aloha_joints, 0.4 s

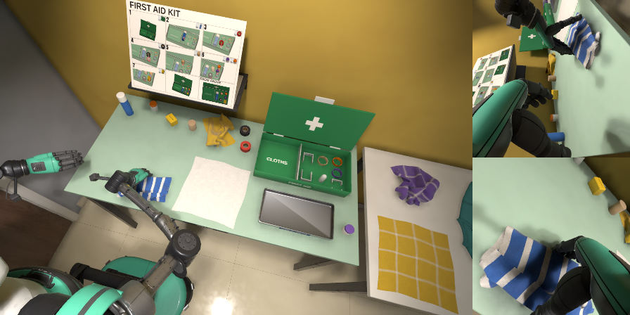R joints 59 23 -72 97 34 -83 62, 486 5 32, -18 -2 -98, 98 9 -19, 96, tips 15 -12 123, 21 106 124, 4 107 125, -12 107 122, -28 104 102. L joints -52 89 35 120 -59 11 83, 487 270 135, 71 0 -70, -18 97 -18, 83, tips 15 3 125, 21 -96 126, 4 -96 125, -13 -96 122, -28 -96 107. Torso joints 269. Base. Camera 195 -456 1019, 48 7 -87, 23 -97 5
[-0.911, 1.560, 0.618, 2.102, -1.022, 0.193, 1.443, 0.87, 0.015, 0.003, 0.125, 0.021, -0.096, 0.126, 0.004, -0.096, 0.125, -0.013, -0.096, 0.122, -0.028, -0.096, 0.107, 1.025, 0.398, -1.250, 1.687, 0.588, -1.442, 1.075, 1.00, 0.015, -0.012, 0.123, 0.021, 0.106, 0.124, 0.004, 0.107, 0.125, -0.012, 0.107, 0.122, -0.028, 0.104, 0.102, 0.269, 0.000, 0.000, 0.000]

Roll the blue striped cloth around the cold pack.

[-0.911, 1.560, 0.618, 2.103, -1.024, 0.193, 1.444, 0.87, 0.015, 0.003, 0.125, 0.021, -0.095, 0.126, 0.004, -0.095, 0.125, -0.012, -0.096, 0.122, -0.028, -0.097, 0.106, 0.995, 0.423, -1.255, 1.774, 0.562, -1.490, 1.137, 1.00, 0.015, -0.012, 0.124, 0.021, 0.106, 0.124, 0.004, 0.106, 0.125, -0.012, 0.107, 0.122, -0.028, 0.104, 0.103, 0.269, 0.000, 0.000, 0.000]
